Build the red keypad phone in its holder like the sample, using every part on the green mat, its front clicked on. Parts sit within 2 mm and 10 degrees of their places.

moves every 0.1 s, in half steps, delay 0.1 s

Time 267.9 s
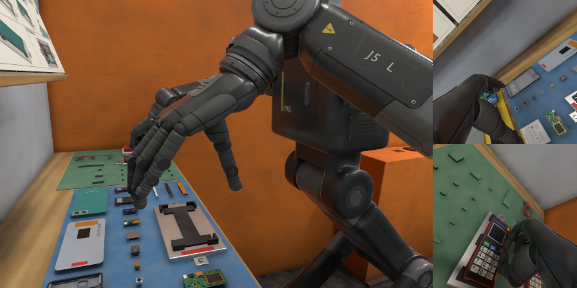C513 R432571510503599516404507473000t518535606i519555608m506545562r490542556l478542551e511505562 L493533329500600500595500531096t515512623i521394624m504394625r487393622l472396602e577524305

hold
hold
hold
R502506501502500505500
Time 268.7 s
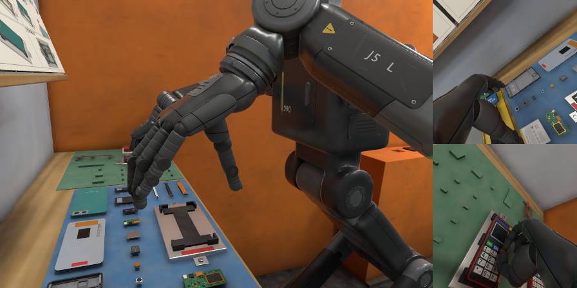C513 R432574510499599517404504473000t518535606i519555608m506545562r490542556l478542551e511505562 L493533329500600500595500531096t515512623i521394624m504394625r487393622l472396602e577524305

hold
R499498497
R500498496i500497498
Rt500501499i500499499
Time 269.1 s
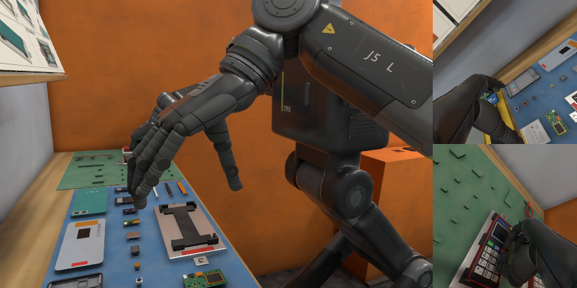C513 R432575510499599517404504473000t518535606i519555608m506545562r490542556l478542551e511505562 L493533329500600500595500531096t515512623i521394624m504394625r487393622l472396602e577524305

R499498497t500499500i500501500
hold
Rt500499500i500501500
Rt500501500i500503500m500499505r500498503l500499501
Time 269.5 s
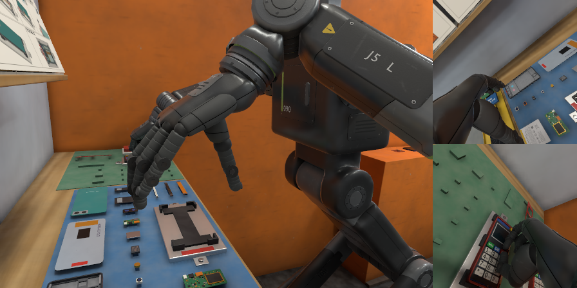C513 R432575510499599517404504473001t517534606i519556608m506545562r490542556l478542551e510506561 L493533329500600500595500531096t515512623i521394624m504394625r487393622l472396602e577524305

Rm500499506r500498506l501498505
Rm500500506r500499505l500499504
R500494500m500500506r500500503l500499503
R500488500m500500505r500500502l500500502
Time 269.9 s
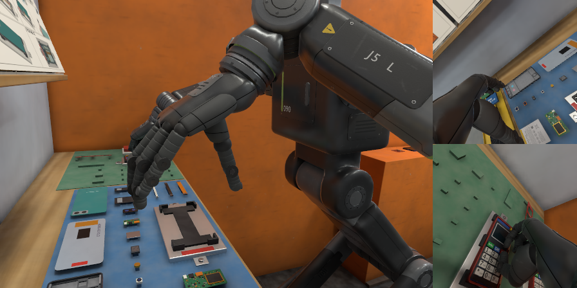C513 R432574510499599517404504473001t518536606i519559608m506544570r490541561l478540555e510506561 L493533329500600500595500531096t515512623i521394624m504394625r487393622l472396602e577524305

R501482509m500500504r500500505l501499504
R498480525t500503499i500497499m500500501r500500503l501500503
R496484529t500501500i500498500m500500501r500500503l501500502
Ri500499500r500500501
